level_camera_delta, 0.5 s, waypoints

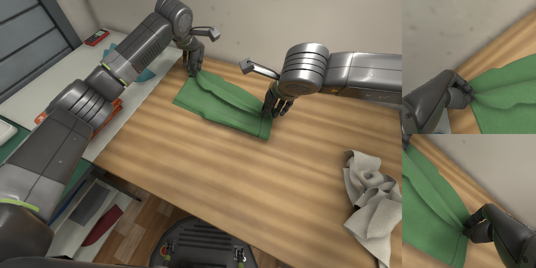R 193 423 329, -7 98 -16, 39 18 91, 0, tips 16 39 125, 22 54 127, 5 54 127, -12 47 122, -28 49 109. L -27 423 518, -7 99 -16, -39 -17 -90, 0, tips 14 -41 124, 22 -53 126, 1 -51 125, -12 -47 122, -28 -49 109. Base. Head 5 50. Camera 1255, -1 86 51, 100 1 0

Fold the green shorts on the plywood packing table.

R502500504500500500499t500502497i499505499m499511499r499520501l498519502 L502500504500500500500t502501498i499493499m502487500r499479502l497483502 B500500500 E500500
